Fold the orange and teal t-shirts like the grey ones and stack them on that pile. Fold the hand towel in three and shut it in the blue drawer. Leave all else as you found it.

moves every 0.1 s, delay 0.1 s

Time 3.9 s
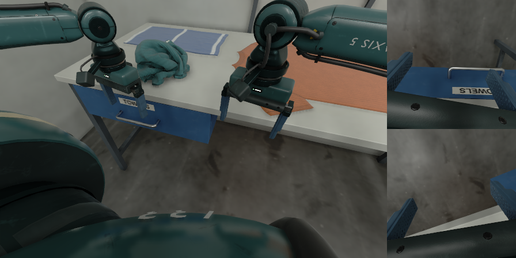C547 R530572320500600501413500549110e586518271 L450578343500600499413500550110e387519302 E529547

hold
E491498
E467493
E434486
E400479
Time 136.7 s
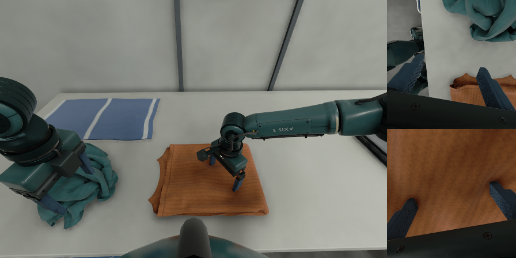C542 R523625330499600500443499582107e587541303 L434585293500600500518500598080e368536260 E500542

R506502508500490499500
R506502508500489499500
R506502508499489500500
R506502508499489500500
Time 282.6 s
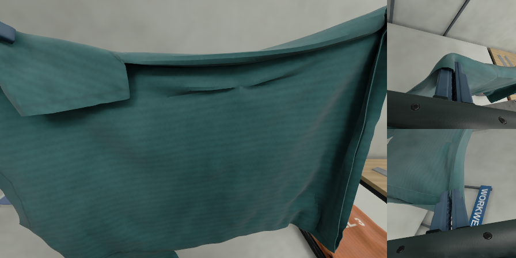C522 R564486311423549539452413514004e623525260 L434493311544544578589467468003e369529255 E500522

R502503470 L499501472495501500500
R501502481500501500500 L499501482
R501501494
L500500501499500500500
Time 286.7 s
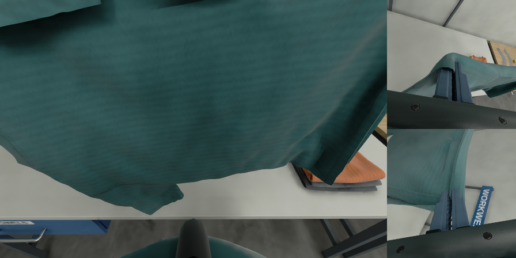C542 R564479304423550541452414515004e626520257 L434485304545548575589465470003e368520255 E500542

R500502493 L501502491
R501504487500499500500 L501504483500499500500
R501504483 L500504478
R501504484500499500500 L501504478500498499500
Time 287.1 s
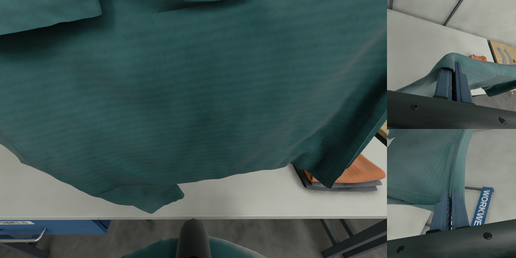C542 R565480301423550540452414515004e627521256 L434486300544548575589465470003e368520253 E500542

R500505485500498500500 L501505480
R501505486 L501505482500499500500
R501503491 L500503488
R500500496 L500500495
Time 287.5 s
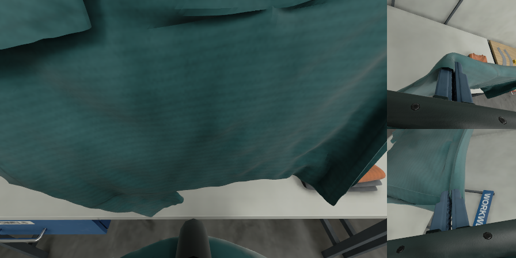C542 R565482294422549539452413514004e628523252 L435488291543548576589464472003e367521250 E500542

hold
hold
hold
hold
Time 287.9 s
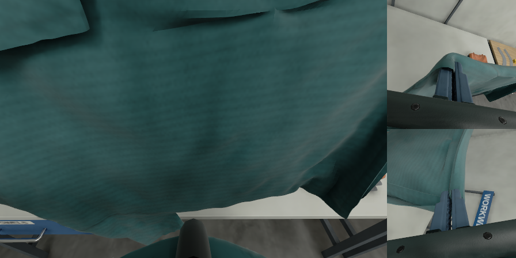C542 R565482294422550539452413514004e628523251 L435488291543548576589464472003e367521249 E500542

hold
hold
hold
R500502500 L500502500
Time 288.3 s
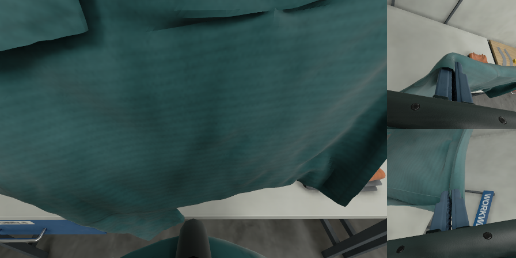C542 R565482294422550539452413514004e628523251 L435488291543548576589464472003e367521250 E500542

R500507500e500505498 L500507500e499506497
R501514500e500513499 L500514500e500514497
R501520500e500520500 L500520500e500521499
R500525500e501524498 L499525500e499525498
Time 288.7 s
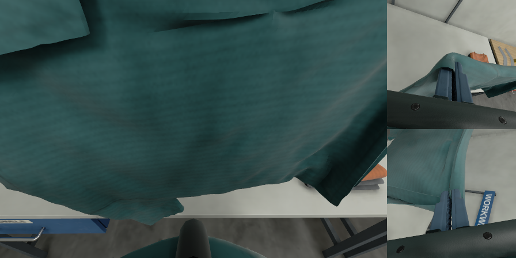C542 R565482294422550539452413514004e629522251 L435488291543548576589464472003e366520249 E500542

R499527500e501524497 L500526500e498525497
R500524500e501522499 L500523499e499523498
R501520500e500519500 L500520499e500520500
R501519500e500518500 L500520500e500520500
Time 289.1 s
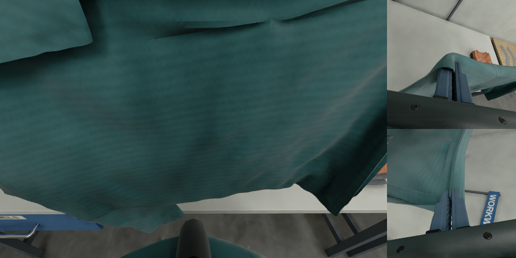C542 R565484294422549539452413514004e629524250 L435490291543548576589464472003e366521248 E500542

R500519499e500518501 L499519500e500519500
R500517499e499517501 L499516500e500517501
R500517500e499516501 L500517500e501517501
R500519500e499519501 L500520500e500520500
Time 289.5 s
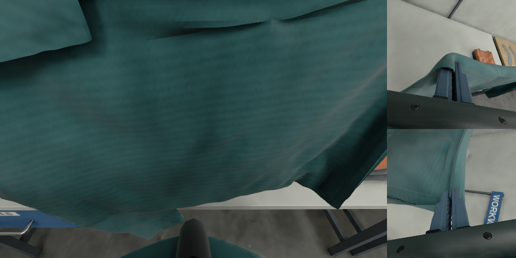C542 R565484294422550539452413514004e629524250 L435490291543548576589464472003e366521248 E500542

R500519500e499519502 L500519500e501519501
R500514500e498515505 L500513500e502515505
L500506500
hold
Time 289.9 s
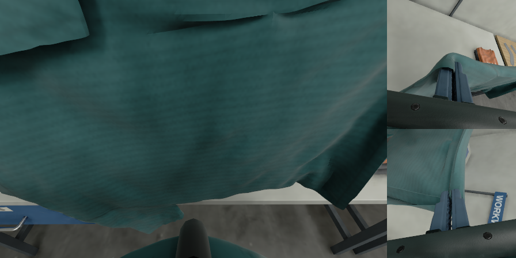C542 R565482294422550539452413514004e629523251 L435488291543548576589464472003e366521249 E500542

hold
hold
hold
hold
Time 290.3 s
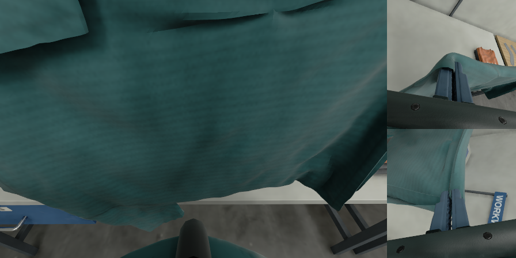C542 R565482294422549539452413514004e629523251 L435488291543548576589464472003e366521249 E500542

hold
hold
hold
hold
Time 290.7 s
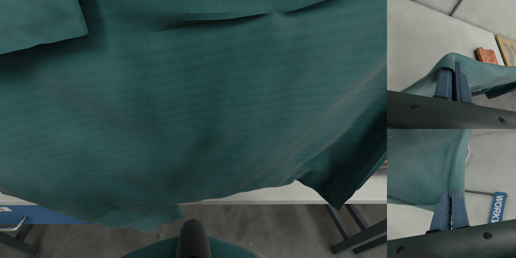C542 R565482294422550539452413514004e629523251 L435489291543548576589464472003e366521249 E500542

hold
hold
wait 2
R500505511500501499500 L500503511
R500509523 L499507522500499501500
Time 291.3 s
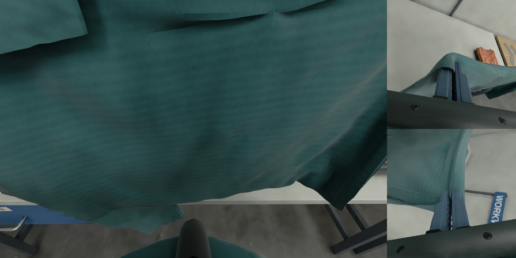C542 R565482294422550539452414514004e629523251 L435489291543548576589464472003e366521249 E500542

R500511529500502500500 L499510528
R500512528 L500509528501499500500
R500511526500502500500 L500508526501498500500
R500511527500503500500 L499509526
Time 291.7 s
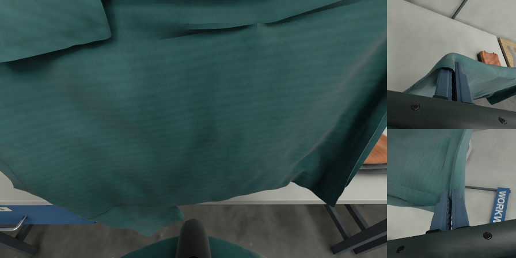C542 R564487306424550540452414515004e628525253 L434492303542548577590465473003e366523250 E500542

R500514527500503500500 L499512527500499501500
R499517526500503500500 L499515526500498501500
R499518526500503500500 L500516525
R500517526501503500500 L499516525501498500500
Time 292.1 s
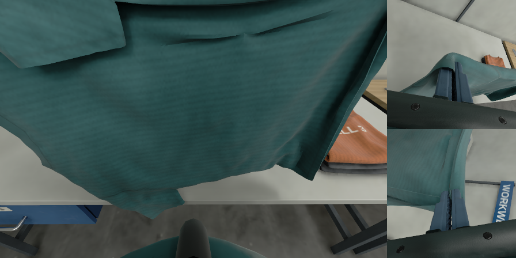C542 R564494318425550544452414518004e628526255 L434498314539549578591466476003e366525252 E500542

R500517526501504500500 L499517526501498501500
R499518525500504500500e500502500 L499516526501498501500
R500518525500503500500 L500516526e501503503
R500517525500503500500 L499516525500498500500e500501501
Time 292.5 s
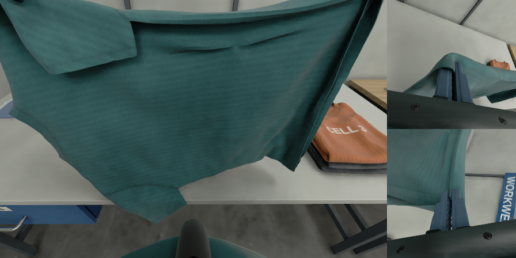C542 R564501329428550547453414520004e628527257 L434505326537549579592467478003e366528254 E500542

R500520525500504500500 L499518524501498501500e500503502
R500523523500504500500 L500520524501498501500
R500524522500504500500 L500521524
R500523522500504500500 L499521524500498500500
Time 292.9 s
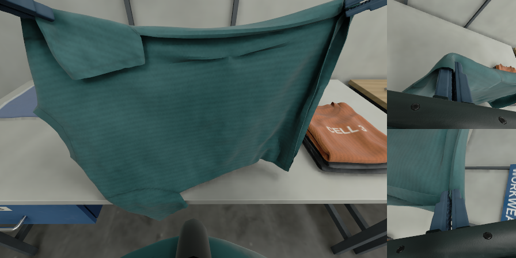C542 R564510339430550551454414523004e627529259 L434513337534548580593468480003e367529255 E500542

R500523522501504500500 L499521523500498501500
R500523522501504500500 L500520523501498501500
R500523522500504500500 L500520524501498501500
R499523522500504500500 L499521524500497500500
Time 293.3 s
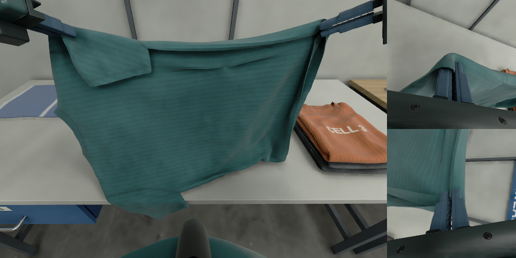C542 R564520349433550555456414524004e627532260 L433522347532548582593469482003e367531259 E500542

R499523522500504500500 L499521523500497500500
R500523521500504500500 L499521523501498501500
R500524521500503500500 L500521523501498501500
R500524522500503500500 L500520524
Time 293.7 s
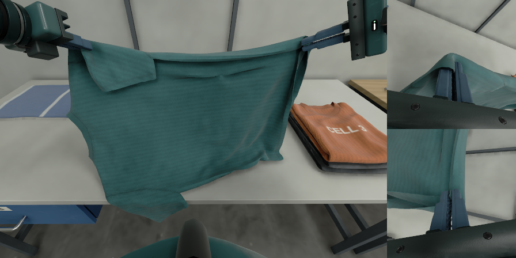C542 R563530358436550558457414527004e626534264 L433531357528549583594470485003e369534263 E500542

R500523523500504500500 L500520524500498501500
R500522522500505500500 L499520523
R500521520500505500500 L499520522501498501500
R500519520500505500500e495501509 L499519521501497501500
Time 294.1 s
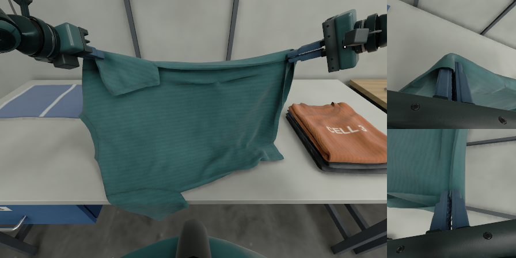C542 R563540368439550562459414530004e624536268 L433540368526549583595471488003e372536269 E500542

R500519520500505500500 L500518520501497501500
R500518519501505500500 L500518521501497501500
R500519519500505500500 L500519521500497500500
R500518519500505500500 L500518521500497500500
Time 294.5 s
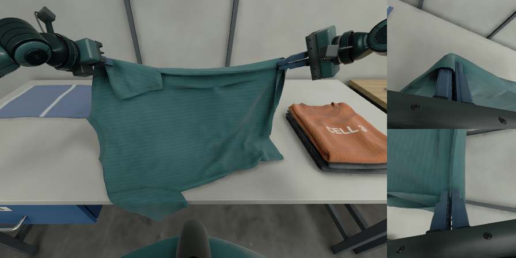C542 R563549377444550566461414532004e622538272 L433548377522548585596472491003e375539274 E500542

R500519519500505500500 L499518520501497501500e507503510
R500518518500505500500 L499517519501498501500
R500511511 L500510511
L500504504
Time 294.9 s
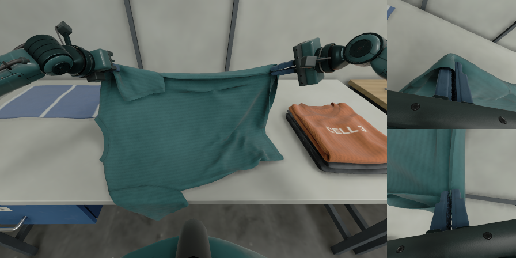C542 R563557384448550569463414535004e618540277 L432556385518548586596473495003e378541279 E500542

hold
L500499499
L500500499500499500500
hold
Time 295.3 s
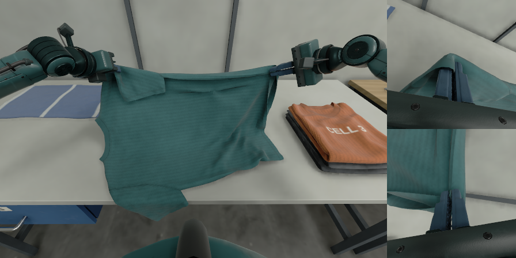C542 R563557385448550569463414535004e618541277 L432557385518548586596473495003e379542280 E500542

hold
hold
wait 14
R500500499 B501500500
R500500498 L500499498 B502500500
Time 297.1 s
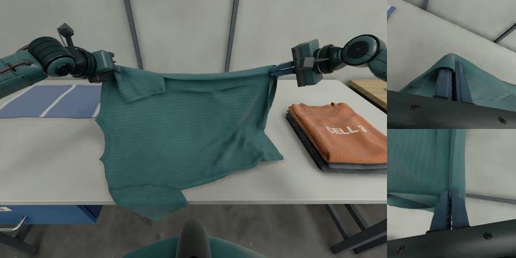C542 R563557385448550569463414535004e618541277 L432557385518548586596473495003e379542280 E500542

R500500497 L500500497 B503500500
R500500495 L499500495 B505500500
R500500493 L499500494 B506500500
R500500493 L500500493 B507500500
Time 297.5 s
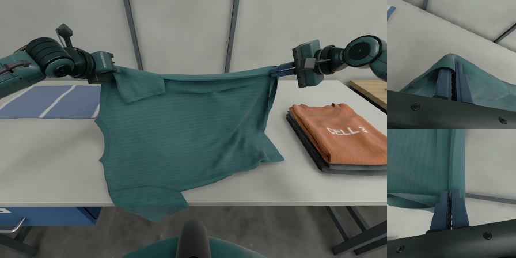C542 R563557383448550570463414535004e619541276 L432556384518548586596473495003e378542278 E500542

R500500491 L500500492 B509499500
R501500490 L499499490 B510499500
R501501489 L500500490 B511499501
R500500488 L500500488 B512500501
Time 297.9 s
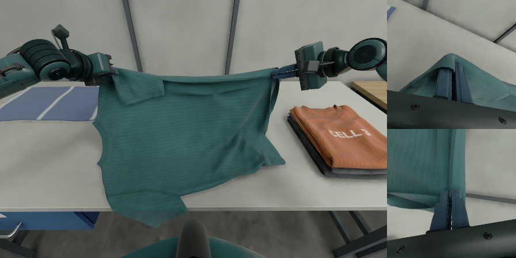C542 R563557379448550569463414535004e621540273 L432556380518548586596473495003e376542276 E500542

R499499487 L499500487 B513500500
R500500487 L499500487 B513500500
R501500485 L500500486 B514499500
R501500484 L500500485 B515499500
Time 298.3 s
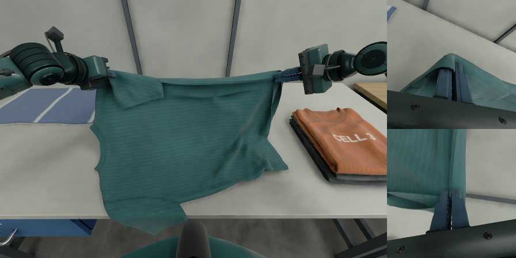C542 R563557373448550570463414535004e623540268 L432556374518548586596473495003e374542272 E500542

R500500484 L499500485 B516499500
R499500484 L499501485 B516499501
R500500483 L499500484500501500500 B517499501
R500500483500501500500 L500500483 B517499500
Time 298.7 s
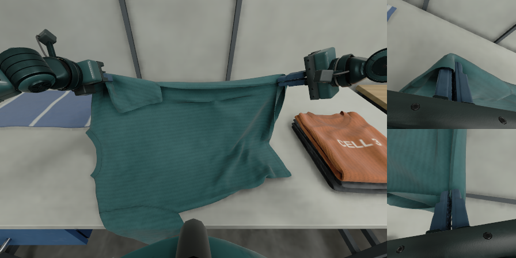C542 R563557366448550570463414535004e626540262 L432557367518548586596473495003e372542268 E500542

R500500483 L500500483 B517500500
R500500483 L500500484 B517500501
R500500483 L499499484 B517499501
R500500483 L499500484 B517499500
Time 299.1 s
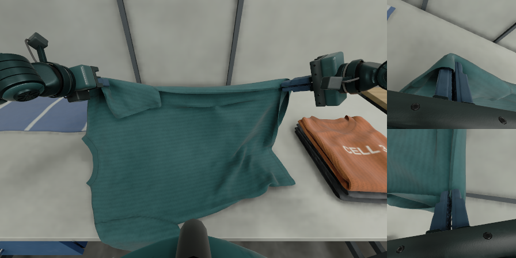C542 R563557359449550570463414535004e628540256 L432556360518548586596473494003e369541262 E500542

R501500483 L500500484 B516499500
R500500484 L499500484 B516499500
R500500484 L499500485 B516499500
R500500485 L500500486 B515500500
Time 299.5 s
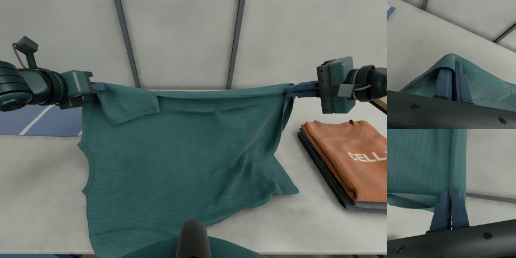C542 R563557352449550570463414535004e630539250 L432556353518548586596473494003e367541257 E500542

R500500486 L500500486 B514500501
R500500486 L499500486 B513499501
R500500487 L499500488 B512499500
R500500488 L500500489 B512499500
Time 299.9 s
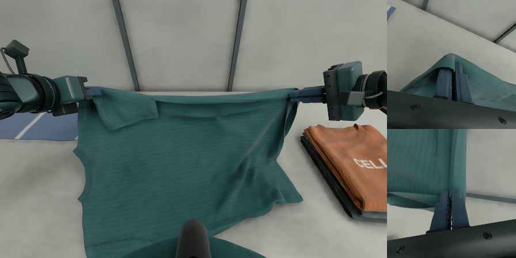C542 R563557345449550570463414535004e631539244 L432556347518548586596473494003e366540253 E500542

R500500490 L500500490 B511500500
R500500491 L499500491 B509500500
R500500492 L499500492 B508500500
R500499492 L500500493 B507499501
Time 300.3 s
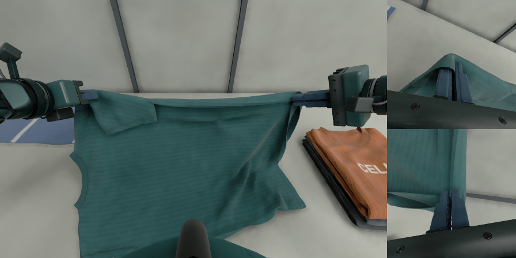C542 R563557341449550570463414535004e632538240 L432557343518548586596474494003e365540249 E500542

R500500494 L500500495 B506499501
R500500496 L500500496 B504500500
R501500497 B503500500
L499500498
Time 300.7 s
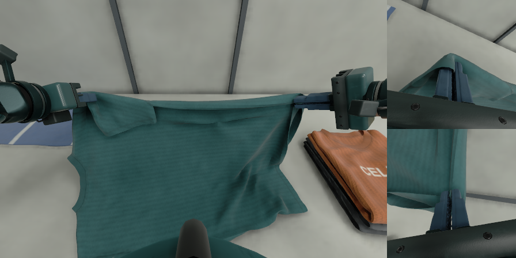C542 R562557339449550570463414535004e632538238 L432556341518548586596474494003e364539248 E500542

hold
R500500500
hold
L500500500
hold
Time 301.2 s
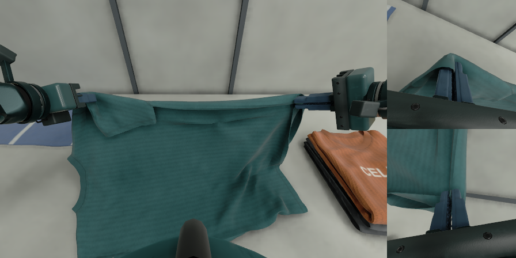C542 R563557339449550570463414535004e632538238 L432557341518548586596474494003e364539248 E500542

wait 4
R500499500
Re500504501 L500499500e500504501
Re500509501 Le500508502
Re500513502 Le500512502
